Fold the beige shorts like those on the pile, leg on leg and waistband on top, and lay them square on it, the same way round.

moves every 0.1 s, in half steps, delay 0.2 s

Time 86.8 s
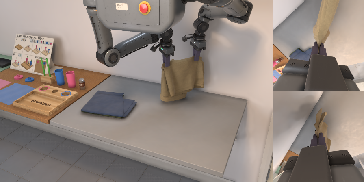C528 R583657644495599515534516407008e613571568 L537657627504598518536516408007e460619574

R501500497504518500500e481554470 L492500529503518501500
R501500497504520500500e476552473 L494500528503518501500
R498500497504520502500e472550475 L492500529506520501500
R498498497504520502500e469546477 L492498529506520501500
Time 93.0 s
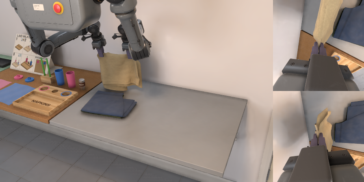C528 R483657664509595530473531409008e498610567 L436657678509595530473531409007e368615608

hold
hold
hold
hold
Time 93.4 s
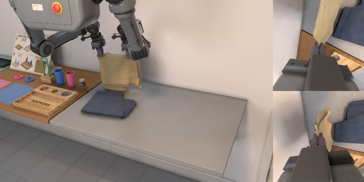C528 R483657664509595530473531409008e498610567 L436657678509595530473531409007e368615608

hold
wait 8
R497502495 L499502494
R496506488 L496506488
R494508483e497510477 L494508485
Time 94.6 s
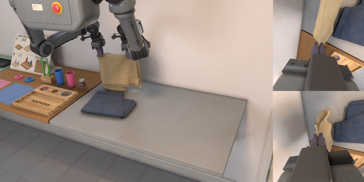C528 R483657664509595530473531409008e498610567 L436657678509595530473531409007e368615608

R494508483502500499500e497512472 L495506482503500501500
R495510482 L493508481
R496512479502500499500 L494512480502500499500
R494512480504500500500e509508469 L494514480
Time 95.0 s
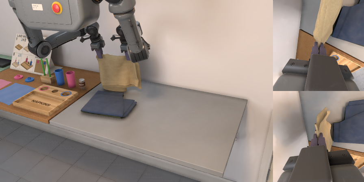C528 R481659661509595530473532409008e498612562 L434659674508595531473532409007e363615606

R493516479e507510465 L493516479502502499500
R494520476e509508466 L493518479504502498500
R493520479504500498500e513504469 L493520479504500500500
R493520477e517504467 L491522478
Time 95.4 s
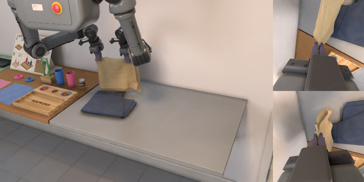C528 R480662657509594532473533409008e499613557 L433662670509594531473533409007e359615605

R493520474504500500500e515504468 L494520476504500498500
R493520474504502500500e517502467 L493518474
R491518473504502500500e517500467 L491518473504500498500
R493516472504500498500e518500468 L492518471504502500500
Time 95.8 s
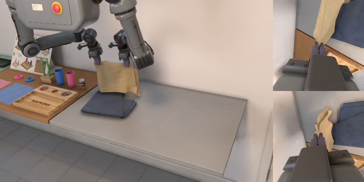C528 R479667651510594534474535410008e502614550 L432666665510594534474535410007e350613608

R492514471505500497500e518500468 L490514472504502500500
R492514471506500499500e520496469 L492514471505500497500
R492514471506500499500e526492476 L493514472505500497500
R493516474506500499500e528492481 L492514475506500499500
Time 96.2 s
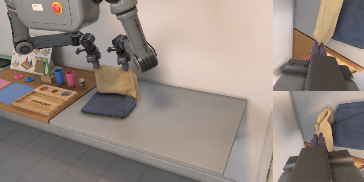C528 R477671644511592537474539412008e507614541 L430671658511592537474539412007e340609612

R492516475506500499500e525492483 L493514474506502499500
R493514477508500498500e528488488 L492516475506502499500
R493514477508500498500e533486494 L491516478508500498500
R496512479507500496500e532486501 L495514478507500496500
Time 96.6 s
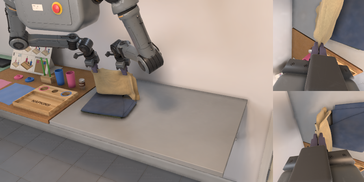C528 R475674639512591541474542413008e511613538 L428674653512591541474542413007e336605617

R494512480508500498500e529486503 L494512480505500497500
R494512483506502499500e525486505 L493510481506500499500
R495512482506502499500 L496510484506500499500
R497508486506500499500 L496510488506500499500
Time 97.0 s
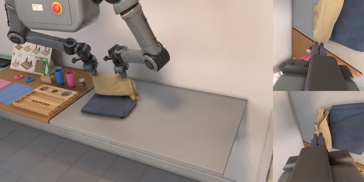C528 R474677634513588546475548416008e518610537 L427677648513588545475547415007e334600625

R498508488505500497500 L496508488506500499500
R498504496504500498500
R500500500
L500500500
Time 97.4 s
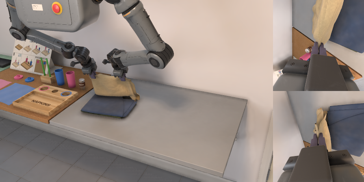C528 R473679631515586550476552418008e522607538 L426679644514586549476551418007e336596631

hold
hold
hold
hold
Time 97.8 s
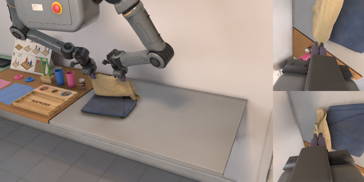C528 R473679631515586550476552418008e522607538 L426679644514586549476551418007e336596631

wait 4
Le495506489
Le490516472
Le489522461
Le491524460
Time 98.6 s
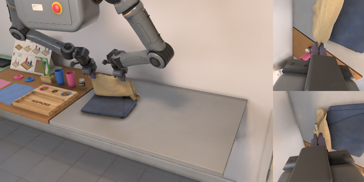C528 R473679631515586550476552418008e522607538 L426679645514586549476551418007e336597630

Le494526458
L501498502e497526454
Le498524452
Le500524448
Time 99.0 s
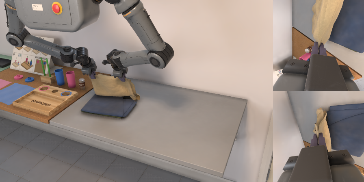C528 R473679631515586549476552418008e522607538 L426679644514586549476551417007e333604617

Le504534428
Le508546397
L497504490500500500500e510530418
L501498506e515522434
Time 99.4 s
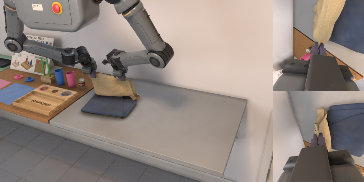C528 R473679631515586550476552418008e522607538 L426679645514586549476551417007e334607610

Le520522429
Le525520426
Le529518422
Le535514419
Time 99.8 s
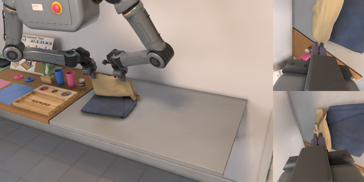C528 R473679631515586549476552418008e522607538 L426679644515586549476551417007e338615588

Le541510418
Le548506419
R500502500 L500500500503500501500e546502427
R498504496502500499500 L498504496504500500500e525498456
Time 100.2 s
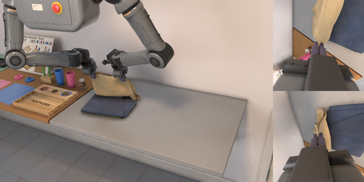C528 R473679631515586549476552418008e522608538 L426679645515586549476551417007e348617570

R496508493506500499500 L496508493506500499500
R497512490506500499500 L495510489506500499500
R498514488506500499500 L495512487506500499500
R495514487508500498500 L497516486508500498500
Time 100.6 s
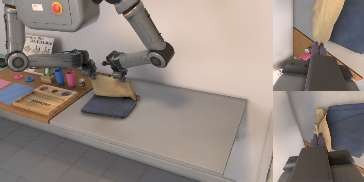C528 R472681630515584551476554419008e522607539 L425681643515584551476554419007e350617564

R494516485510500497500 L497518486510500497500
R496518484510500497500 L494518485510500497500
R496518484510500497500e497500511 L494518483510500497500
R495518482512500496500e494502510 L494518480510500497500
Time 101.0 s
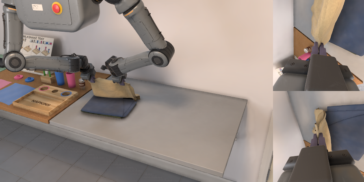C528 R471684626516581556477559422008e523607540 L424684640516581556477559422007e348616561

R494520480512500496500e487506505 L493520479512500496500
R493522477512502496500e482510500 L493522479512500496500
R493522479512502496500 L493522479512500496500
R493524479513500495500 L493522479512500496500
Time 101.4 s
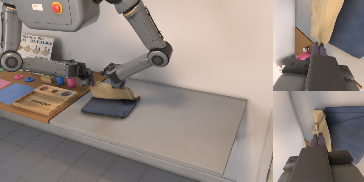C528 R470689622518576563479565427008e522607541 L423689636518576563479565427007e346614559

R493524477513500495500 L493524479513500495500
R493524477513500495500 L493524477513500495500
R493524479513500495500 L493524477514502497500
R493526477514500497500 L494524476514500497500
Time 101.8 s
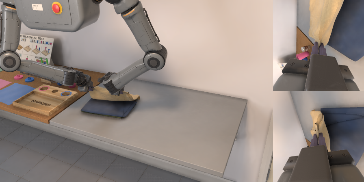C528 R469694617521569569480572434008e516610540 L422694631520569569481572434007e345613556

R493526477514500497500 L493524477513500495500
R494524476513500495500 L494524476513500495500
R493524477513500495500 L491524478514500497500
R493522477513500495500e461514493 L493522477514500497500
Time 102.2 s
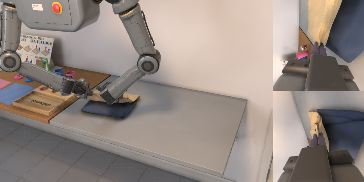C528 R467700612522560577483580443008e507614536 L420700625523560577483580443007e348613554

R493518477513500495500e461512495 L494520476512500496500
R493516477512500496500 L493516477512500496500
R492516475510500497500 L493514477510500497500
R493512477510502497500e460508475 L493514477510500497500
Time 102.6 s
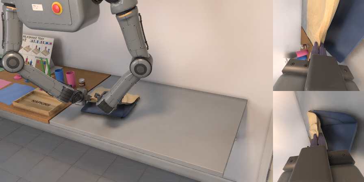C528 R466705606524551582486586451007e499617534 L419705620524551582485586451007e352614552

R493510477510502497500e459506472 L493512477510500497500
R494510476508500498500e460504475 L493510477508500498500
R493510479508500498500e463500481 L493508479506498499500
R496508479506500499500e467502483 L495508482506498499500
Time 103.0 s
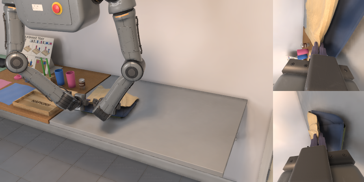C528 R464707602525545586487589457007e490619529 L417707615525545585487589457007e357614551

R495506482506500499500e469502484 L495506482506500499500
R496504484505500497500e472500485 L496504484505500497500
R495502487e478500489 L495502487504500498500
R498502492
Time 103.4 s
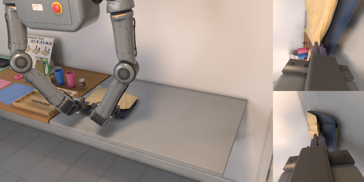C528 R463709598525541588488591461007e483619526 L416709611525541587488591460007e362614549

hold
L500500500
hold
hold
